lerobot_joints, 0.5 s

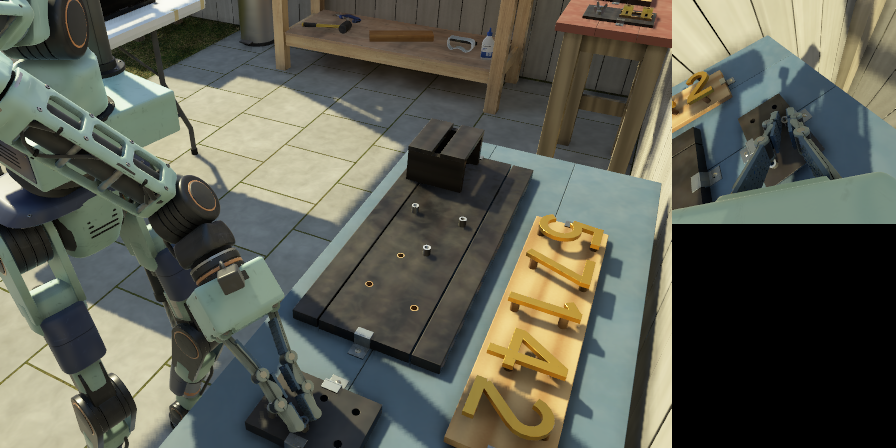R joints 52 66 47 121 17 -49 125, 630 -108 33, 78 -14 -61, -18 -98 0, 12. Torso joints 427. Base. Camera 940 -419 633, -51 62 -60, 78 63 0
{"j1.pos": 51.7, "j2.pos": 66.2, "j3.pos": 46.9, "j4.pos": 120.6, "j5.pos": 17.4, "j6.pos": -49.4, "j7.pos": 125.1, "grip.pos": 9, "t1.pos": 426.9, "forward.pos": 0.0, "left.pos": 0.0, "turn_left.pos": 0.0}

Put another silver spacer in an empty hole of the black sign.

{"j1.pos": 51.6, "j2.pos": 60.4, "j3.pos": 48.7, "j4.pos": 123.5, "j5.pos": 20.8, "j6.pos": -47.3, "j7.pos": 125.4, "grip.pos": 0, "t1.pos": 425.5, "forward.pos": 0.0, "left.pos": 0.1, "turn_left.pos": 0.0}
